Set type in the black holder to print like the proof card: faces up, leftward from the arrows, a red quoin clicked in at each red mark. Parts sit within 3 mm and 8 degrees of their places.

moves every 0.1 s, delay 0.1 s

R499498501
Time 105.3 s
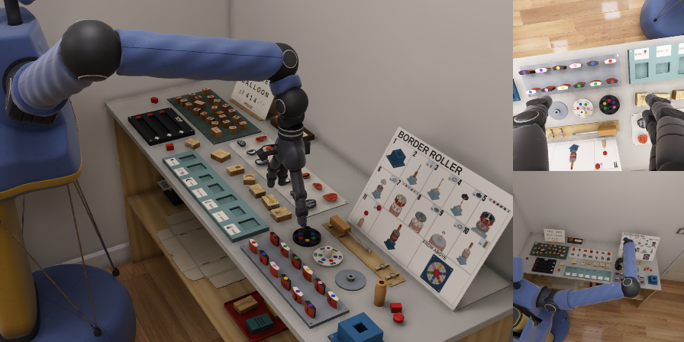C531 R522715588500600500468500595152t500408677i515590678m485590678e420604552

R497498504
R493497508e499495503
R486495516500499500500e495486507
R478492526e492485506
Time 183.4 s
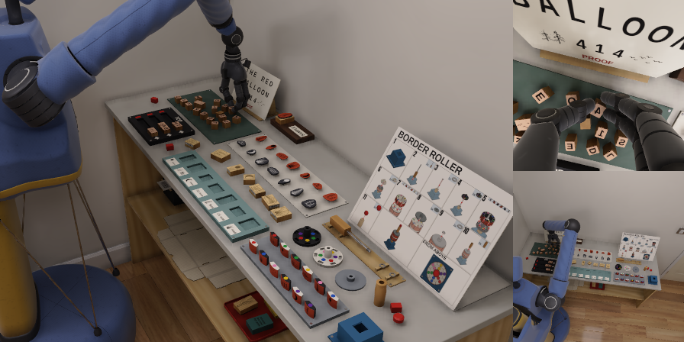C531 R479747792500600500568500427010t500483675i515513676m485519678e460604698

R493483499500499500500
R485489496
R472493491499498500500
R460494487499496500500e494487493
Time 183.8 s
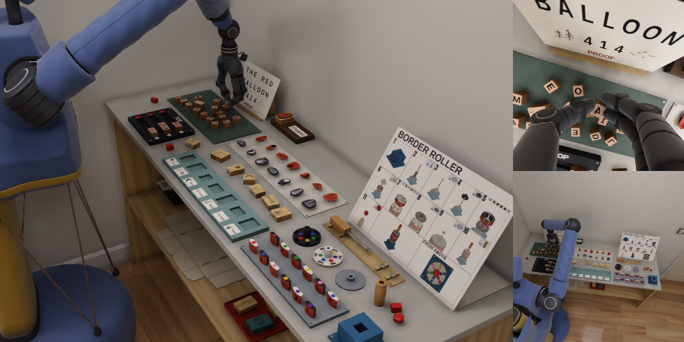C531 R473741790500600500569500428010t500483675i515513676m485519678e458599695

R448495483499495500500e493485492
R441497480499495500500e494487491
R439498479499495500500e494489493
R439499479499494500500e494490496
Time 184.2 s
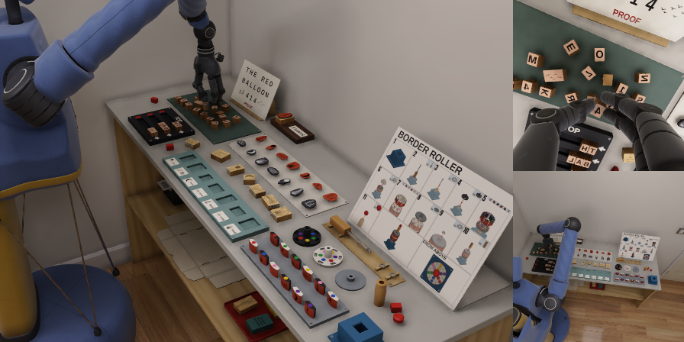C531 R450740782501600499574499433010t500483675i515513676m485519678e454592691

R438499479499494501500e493491499
R438499479499495501500e493492501
R439499479499495501500e492493504
R440500480499495501500e491494507
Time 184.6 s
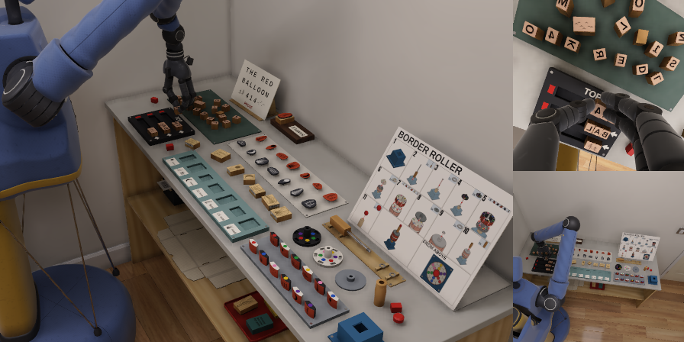C531 R428740774502600499579498439010t500483675i515513676m485519678e451588691

R445502481498495501500
R453504484498496501500
R466505489499497501500
R478507494
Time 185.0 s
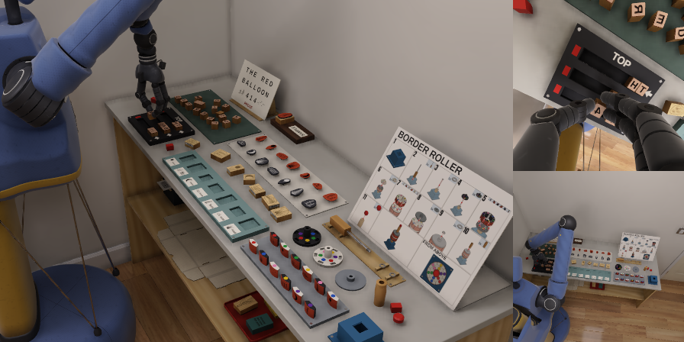C531 R407741767502600497583497444010t500483675i515513676m485519678e447585695

R489511497500499501500
R496513500e503508509
R499508501e501505507
R499502501e501502502
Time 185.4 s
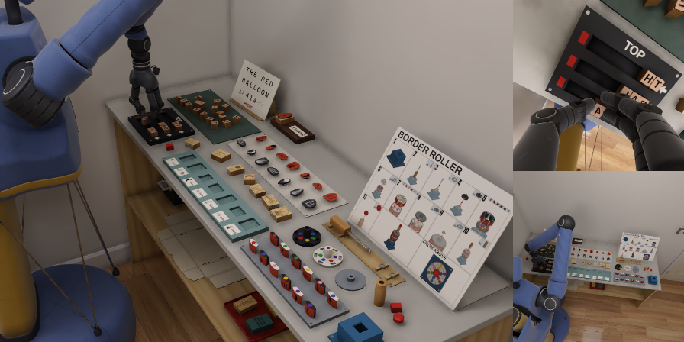C531 R403746766501600497584498445010t500483675i515513676m485519678e448588699

Re502502499
hold
R499499500500500499500
R499502500500500498500
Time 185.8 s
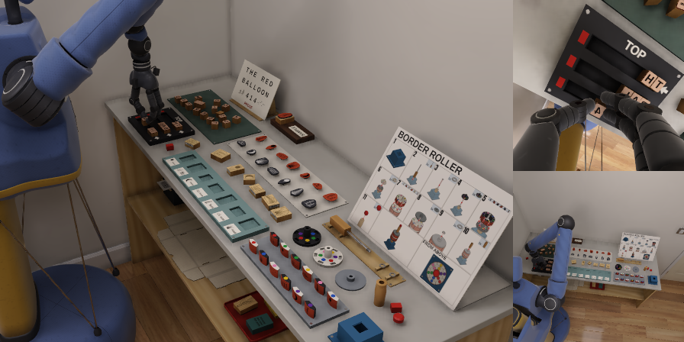C531 R403746765501600497584497445010t500483675i515513676m485519678e447588700

R499503500500500497500t500504499m500492497
R500504500
R500505500
R499505500
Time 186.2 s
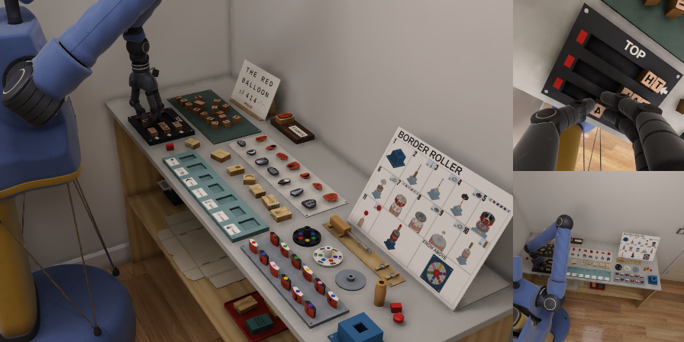C531 R403748765504600497584495445010t500483676i515513676m485518678e446588702

R499504500t500503499m500495498
Rt500501500m500498500
Rt500499500i500501500m500501500
Rt500498500i500503500m500502500
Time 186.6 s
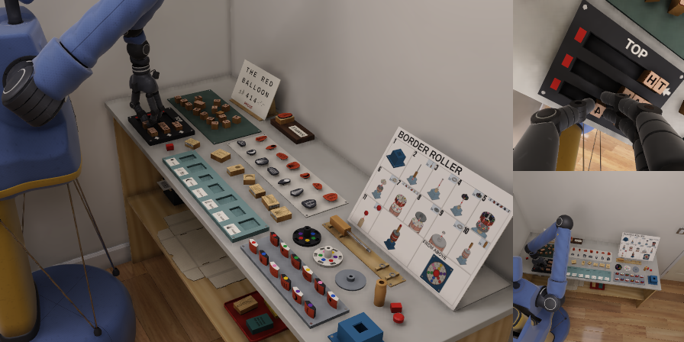C531 R404750765504600497584495445011t500482676i515513676m485519678e447589703

Rt500497500m500502500
hold
Ri500502500m500501500
Rt500499500i500504501
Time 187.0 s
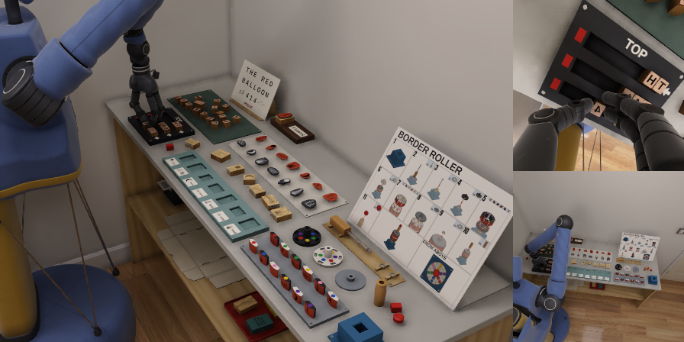C531 R404750765504600497584495445016t500479676i515516676m485521678e447589703

Rt500499500i500505501
Rt500498500
Ri500503501
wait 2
R498495500
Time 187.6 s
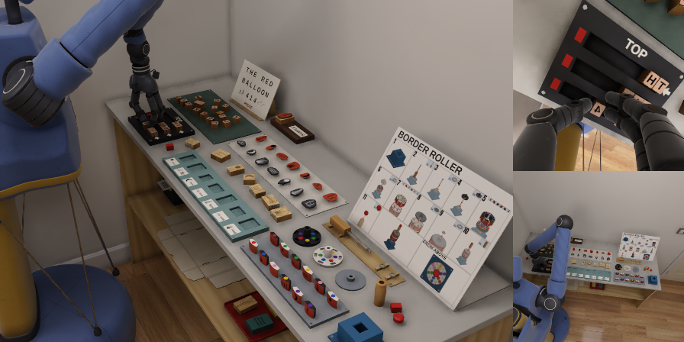C531 R404750765504600497584495445021t500477676i515521678m485521678e447589703

R498490500
R499485501
R500484501t500497500i500504500m500504500
R504487504
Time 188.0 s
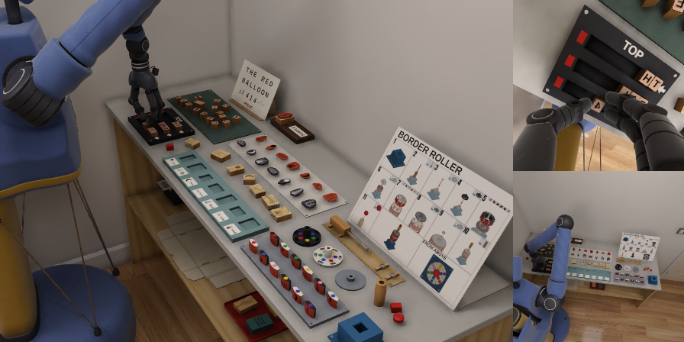C531 R403745765504600498584495445021t500477676i515521678m485521678e446587701

R509490508m500503500
R518493517
R528494525500501500500e502502499
R537497531e504506502
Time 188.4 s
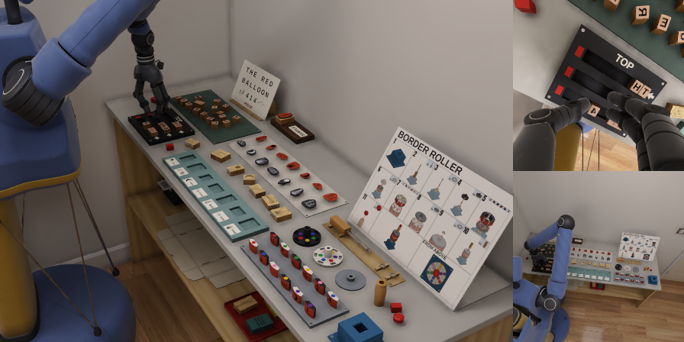C531 R409742770504600497583496445027t500474676i515524678m485524678e446586698

R542499535501501500500e506510505
R545501537501501501500e508513508
R545500538e506513510
R545501538501500500500e505514513
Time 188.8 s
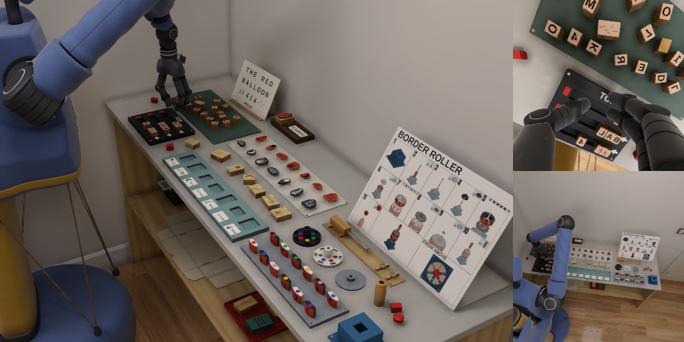C531 R428741784502600498583497444027t500474676i515524678m485524678e448589700

R544501537501500500500e504515515
R544500537502501500500e504515517
R544501536
R540503534
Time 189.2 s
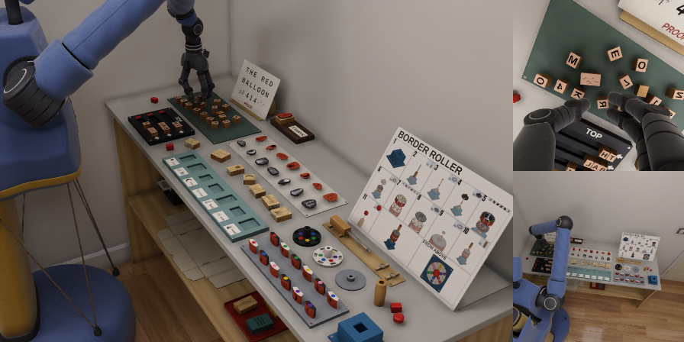C531 R449742801500600499582499443027t500474676i515525678m485524678e450596708

R535506530501500500500
R525507522
R516507514
R506504506
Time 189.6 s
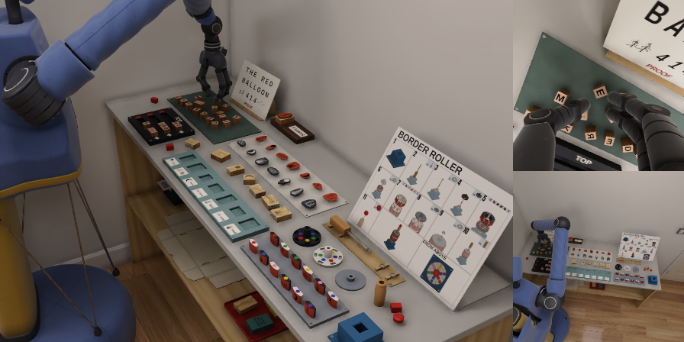C531 R460745811499600499582500443027t500474676i515525678m485524678e450601714

R501502502
R499500500
hold
hold
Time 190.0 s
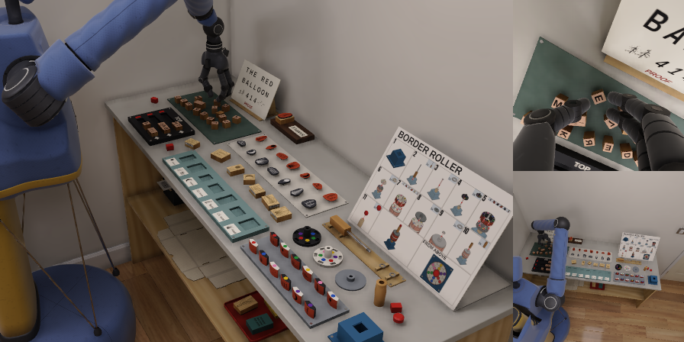C531 R462746811500600500582500443027t500474676i515525678m485524678e451603715

hold
R498500500
R498502499500498500500
R498504498500497500500
R498504499
R499505500
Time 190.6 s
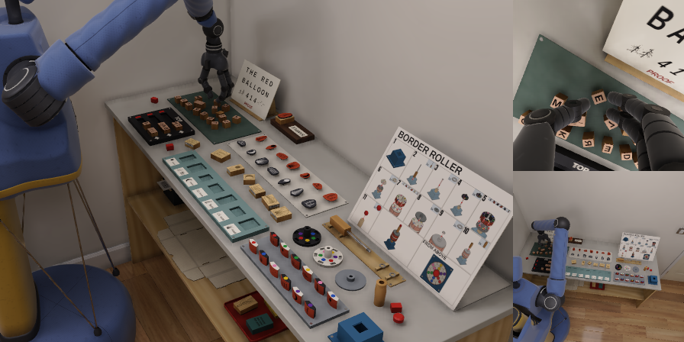C531 R461747811500600500584500445027t500474676i515525678m485524678e451604715

R499505500
R499505500
R498504500
R499503500
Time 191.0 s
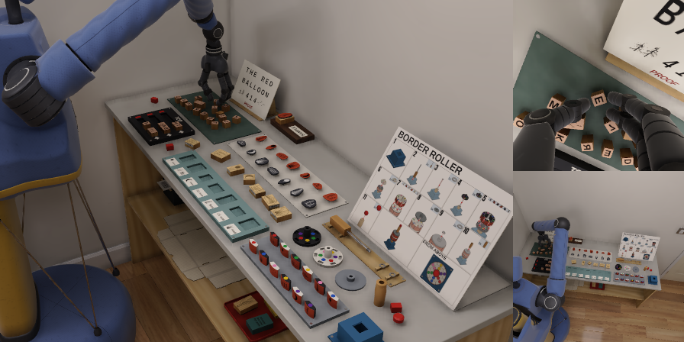C531 R461750811500600500584500445027t500474676i515525678m485524678e452605716

R499501500
hold
Rt500503500i500497500m500496500
Rt500504500i500496500m500495500
hold
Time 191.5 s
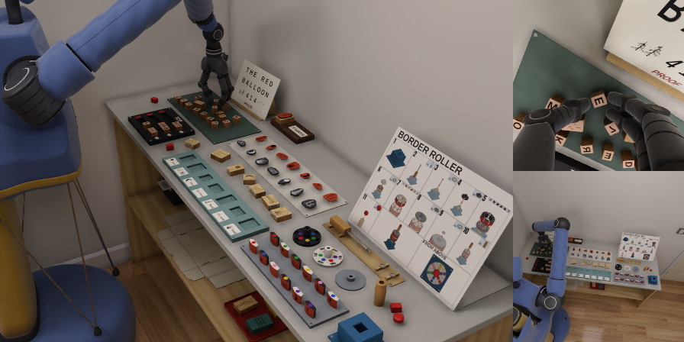C531 R461751811500600500584500445025t500476676i515523678m485523678e452605716

Rt500504500i500496500m500496500
Rt500499500i500500501m500499500
Rt500502499i500498499m500498499
Rt500505498i500496498m500496498
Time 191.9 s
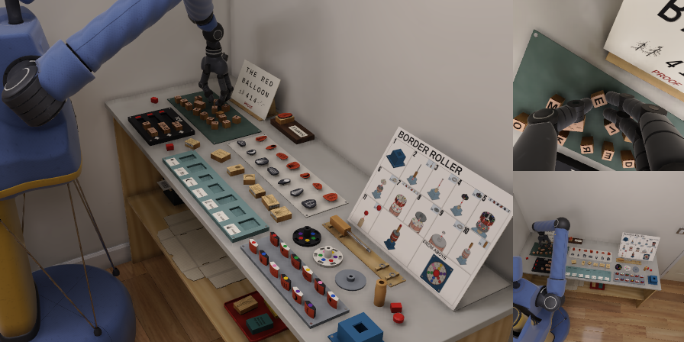C531 R461751811500600500584500445019t500478676i515521678m485519678e452605716

Rt500508498i500494498m500495498
hold
Rt500505499
Ri500493498m500498500
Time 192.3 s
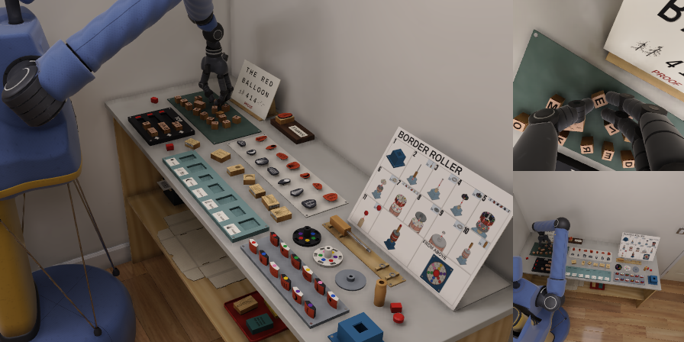C531 R461751811500600500584500445014t500481675i515521678m485515676e452605716

Ri500492498
Rt500505498
hold
hold
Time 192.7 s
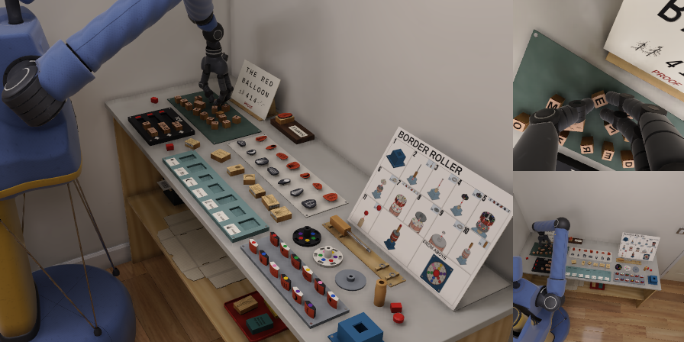C531 R461751811500600500584500445013t500481676i515521678m485513676e452605716

hold
hold
hold
R499493499
R499487499
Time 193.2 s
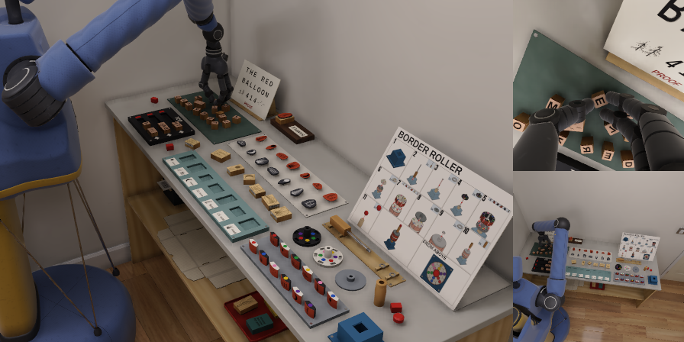C531 R461751811500600500584500445013t500481675i515521678m485513676e452605716

R499481500
R498479500500501500500
R497483498500505500500
R494490495500510500500
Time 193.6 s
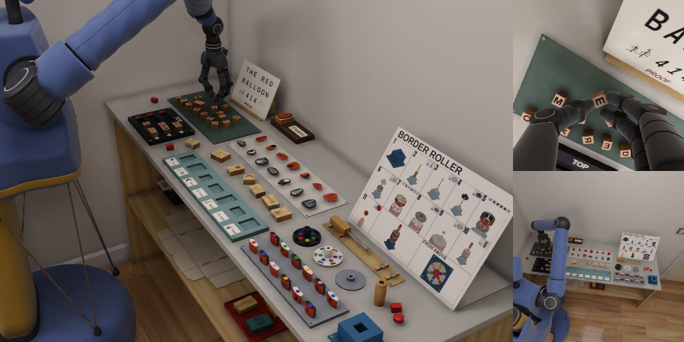C531 R461744811500600500583500445013t500482675i515521678m485513676e450602714

R489494489500520500500
R484495483499530500500e511503484
R479495478499539501500e515506480
R477496476499544500500e518509478
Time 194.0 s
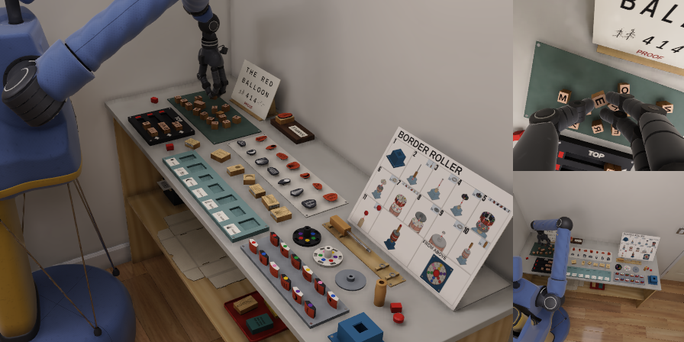C531 R457741806500600500565500424013t500482675i515521678m485513676e453601708

R476497475499546500500e519512477
R476498475499547500500e518513478
R476499476499546501500e517514480
R477499476499545501500e516513481
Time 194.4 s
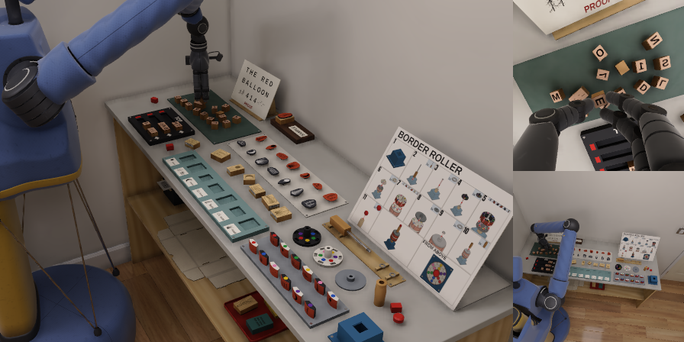C531 R448740796499600500506500400013t500482675i515521678m485513676e460604698

R477499476498545500500
R476499476498545500500i500491497m500499500
R477499476498545500500
R477500476499545500500e512512484
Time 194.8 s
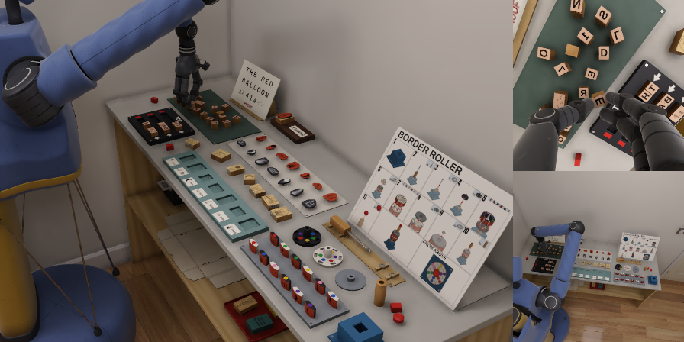C531 R438740786499600499444499417013t500482675i515521678m485513676e466609690

R478501477499543500500e510511487
R478503478498541501500e509511489
R481504481498536501500
R486505486498526500500
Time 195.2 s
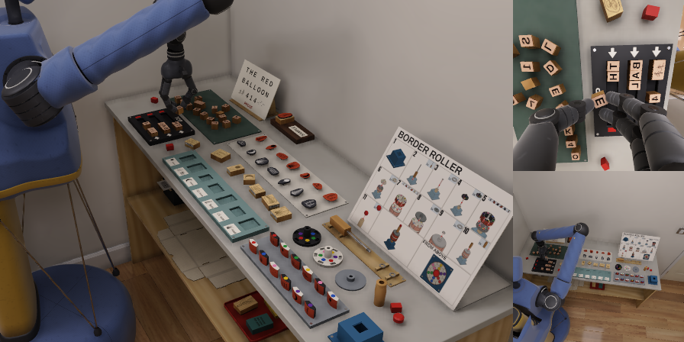C531 R428741774498600499404498472012t500481675i515521678m485512676e471615683

R491506492499517500500
R495510497
R498511500
R499507501
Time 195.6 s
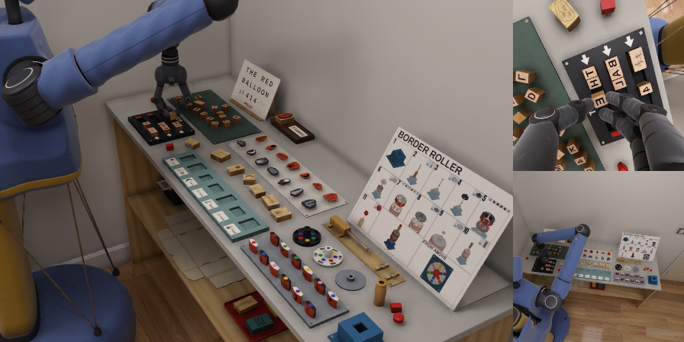C531 R425745771498600498400497493012t500481675i515521678m485512676e473619684

hold
hold
hold
R499500500499500500500
R500501499497500501500
